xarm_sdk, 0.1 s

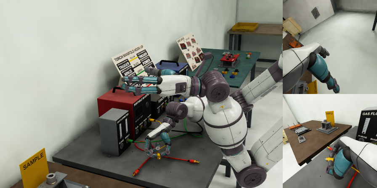R 685 79 55, -18 60 -78, 97 26 -3, 2, tips 23 41 133, 27 71 135, 9 54 81. L 693 376 548, 95 -31 10, -31 -95 -2, 119, tips 21 14 152, 30 -130 154, 6 -130 154. Base. Camera 467 1378 881, 20 -91 -36, -98 -20 -4
right.set_servo_cartesian([685.4, 78.9, 55.0, -178.0, -39.0, 103.8])
right.set_gripper_position(11)
right.move_thumb(23.5, 40.9, 132.8)
right.move_index(27.4, 71.3, 135.4)
right.move_middle(8.8, 54.4, 80.7)
left.set_servo_cartesian([692.7, 375.8, 547.7, -11.5, -84.3, 173.4])
left.set_gripper_position(850)
left.move_thumb(21.4, 13.6, 151.9)
left.move_index(29.9, -129.6, 153.6)
left.move_middle(5.8, -130.1, 154.5)
base.move(0.0, 0.0, 0.0)

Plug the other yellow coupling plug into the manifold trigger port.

right.set_servo_cartesian([686.2, 78.4, 61.0, -177.9, -39.1, 103.8])
right.set_gripper_position(0)
right.move_thumb(24.6, 45.4, 131.1)
right.move_index(28.3, 66.0, 132.8)
right.move_middle(8.8, 55.4, 78.7)
left.set_servo_cartesian([692.8, 375.8, 547.4, -11.4, -84.4, 173.3])
left.move_thumb(21.4, 13.5, 151.9)
left.move_index(30.0, -129.5, 153.6)
base.move(0.0, 0.1, 0.0)
